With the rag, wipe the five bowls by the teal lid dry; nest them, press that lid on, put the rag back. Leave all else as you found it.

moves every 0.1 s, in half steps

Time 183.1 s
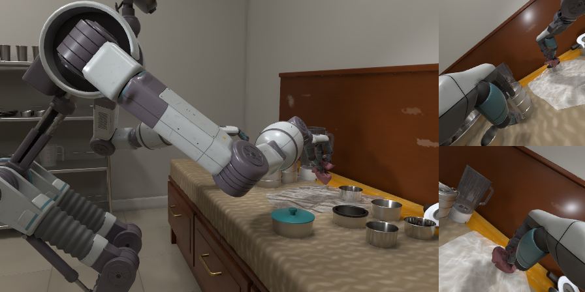C510 R601577625536589527571455554000t519539652i529557653m506558653e510553491 L520572651546587518419550469042t522473653i530411655m506410654e368563678

R514504564502490500500e515478552
R507504539502494500500e508488531
R504500515
hold
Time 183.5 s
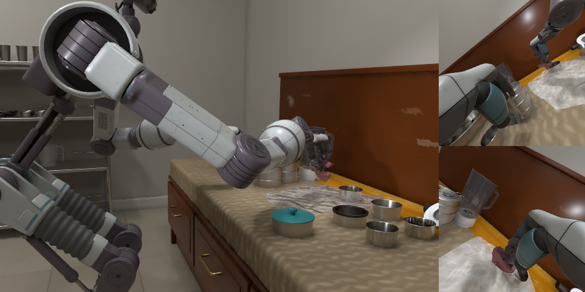C510 R602578632535589528569455556000t519539652i529557653m506558653e513550499 L520572651546587518419550469042t522473653i530411655m506410654e368563678

hold
hold
R504520502498500504500
R505542505493500507500
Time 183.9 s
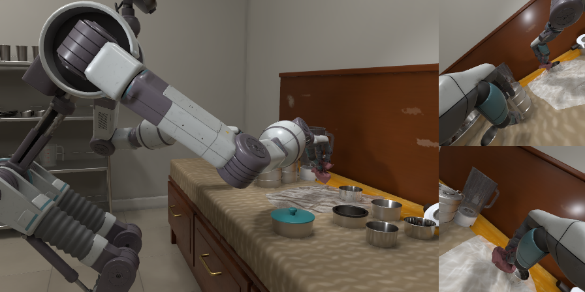C510 R602579632534590528570456556000t519539652i529557653m506558653e513550499 L520572651546587518419550469042t522473653i530411655m506410654e368563678

R507560507491500511500
R507566505491500511500
R506564503493500509500
R504556502e496500516
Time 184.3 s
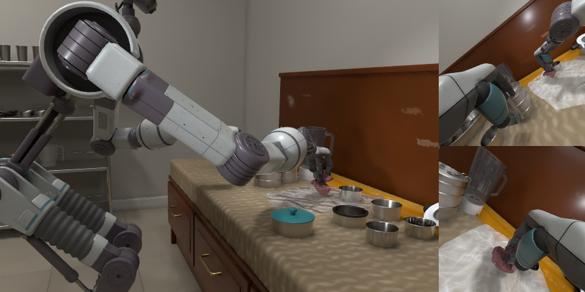C510 R603592633528594522573465559000t519539652i529557653m506558653e512550505 L520572651546587518419550469042t522473653i530411655m506410654e368563678

R502550500498500502500e494504511
R500546498
R498544500
R500536500
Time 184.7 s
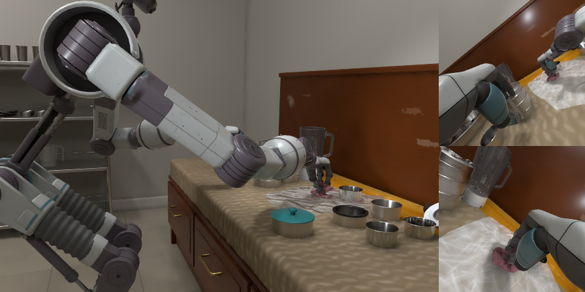C510 R603604633527594521573466559000t519539652i529557653m506558653e511551507 L520572651546587518419550469042t522473653i530411655m506410654e368563678

R500522502
R500508500
hold
hold
